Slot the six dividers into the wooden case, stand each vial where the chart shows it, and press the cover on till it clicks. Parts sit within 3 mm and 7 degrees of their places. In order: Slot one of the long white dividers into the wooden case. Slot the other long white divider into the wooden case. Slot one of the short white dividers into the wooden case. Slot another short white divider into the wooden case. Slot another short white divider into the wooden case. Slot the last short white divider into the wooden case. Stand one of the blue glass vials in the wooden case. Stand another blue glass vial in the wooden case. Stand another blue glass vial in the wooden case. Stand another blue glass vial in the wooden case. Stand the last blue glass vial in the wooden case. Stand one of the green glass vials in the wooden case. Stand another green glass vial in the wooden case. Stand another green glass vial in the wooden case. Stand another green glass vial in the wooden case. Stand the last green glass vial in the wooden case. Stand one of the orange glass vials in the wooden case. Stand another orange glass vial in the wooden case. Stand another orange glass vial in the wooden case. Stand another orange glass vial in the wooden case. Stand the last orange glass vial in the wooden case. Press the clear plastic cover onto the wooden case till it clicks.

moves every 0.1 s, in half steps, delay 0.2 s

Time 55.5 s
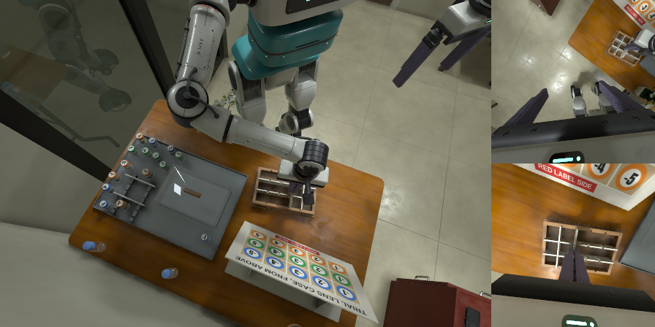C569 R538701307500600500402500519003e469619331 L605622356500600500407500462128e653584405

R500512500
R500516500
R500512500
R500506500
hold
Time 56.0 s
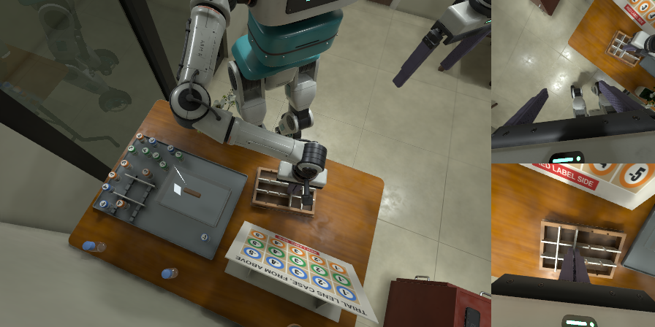C569 R538705307499600499402499519003e469621331 L605622356500600500407500462128e653584405

hold
hold
R500510500
R500520500e509502498
R500516500
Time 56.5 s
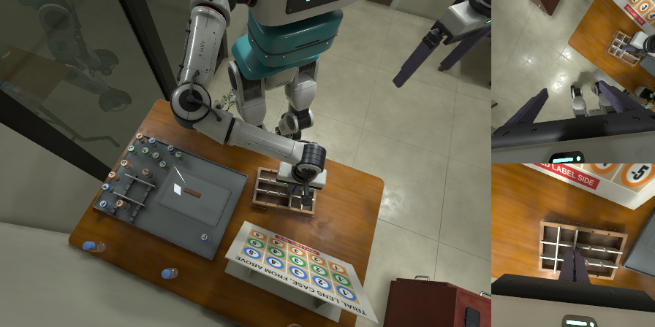C569 R538706307500600499402500519003e469621332 L605622356500600500407500462128e653584405

hold
hold
R500504500500500500514
R500504500500500500509
hold
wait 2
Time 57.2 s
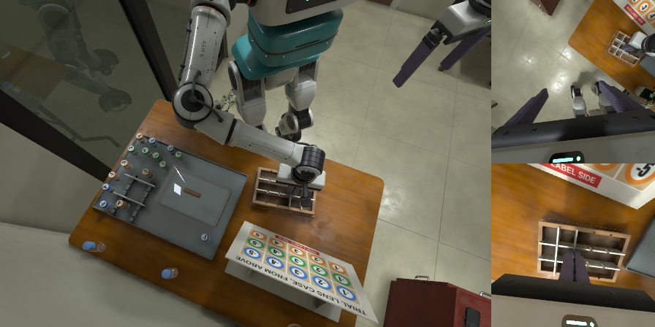C569 R538708307500600500402500519007e470621331 L605622356500600500407500462128e653583405

hold
hold
hold
R500478500
R497454500
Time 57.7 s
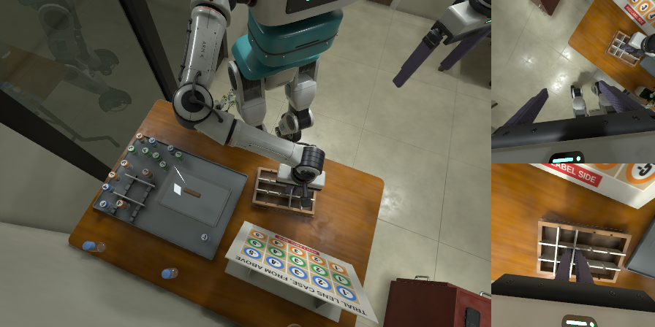C569 R538709307500600500402500519012e470621331 L605622356500600500407500462128e653583405

R490434500500496500500
R478428501498488501500
R448438504498480501500
R418456506498472501500
R402478505497468500500
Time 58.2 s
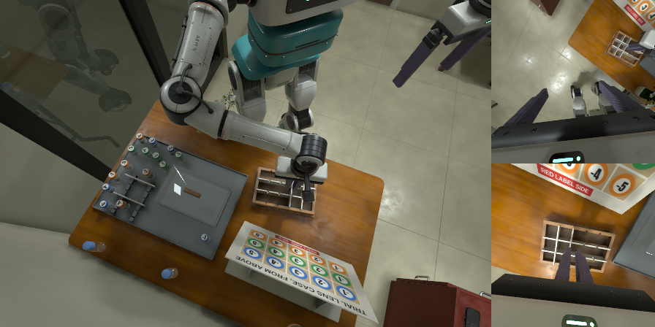C569 R532692307499600498401500510012e462614332 L605622356500600500407500462128e653583405

R398494506498468501500
R397500509500470500500
R397502509500470500500
R396500507497468500500
R396500507497468500500
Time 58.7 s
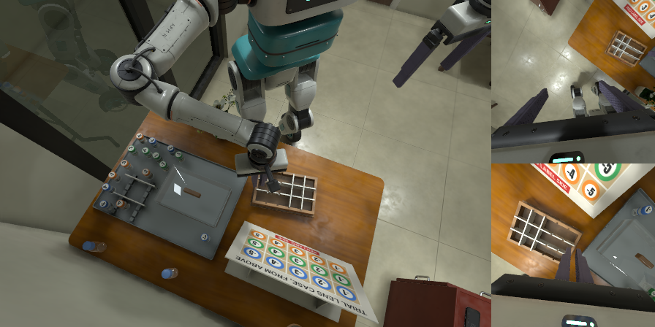C569 R504689309501600496402500480012e436610344 L605622356500600500407500462128e653583405

R396500507498468501500
R398500506497468500500
R396500507497468500500
R396502507499470498500
R398500506499470498500
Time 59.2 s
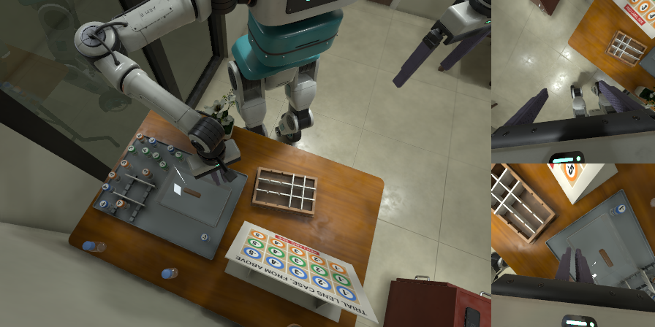C569 R478689311504600493411500454012e421607360 L605622356500600500407500462128e653583405

R398500506497468500500
R396500507497468500500
R397500509499468498500e478492558
R397500509499468498500e482496550
R398500506499468498500e488496541
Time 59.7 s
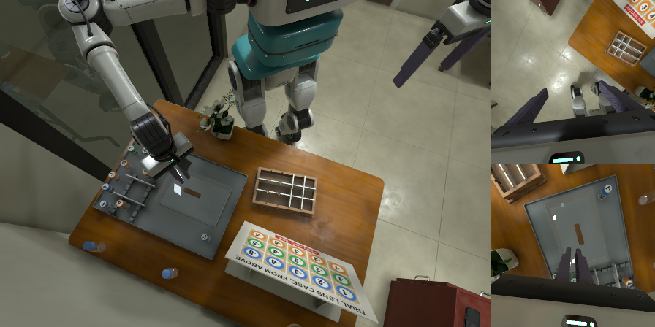C569 R446689313508599493431500428012e409603383 L605622356500600500408500462128e653584405

R398500506497468500500e492496533
R397504509497468500500e493500525
R404512508499470498500
R418524506499474498500
R448532504500484500500
